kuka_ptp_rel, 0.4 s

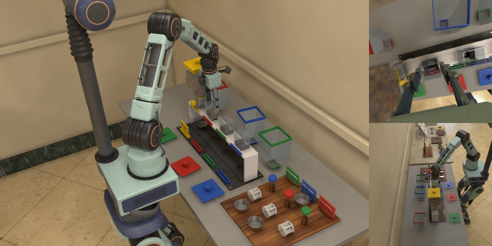R joints -38 32 -4 100 5 43 31, 462 305 968, 7 7 -100, 0 -100 -7, 55. Torso joints 391. Base. Camera -274 -1068 1945, 33 76 -57, 89 -44 -8

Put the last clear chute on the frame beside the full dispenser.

PTP_REL {A1 -0.32, A2 4.92, A3 -0.22, A4 -7.14, A5 -0.54, A6 6.97, A7 0.91}
GRIP(49.1)
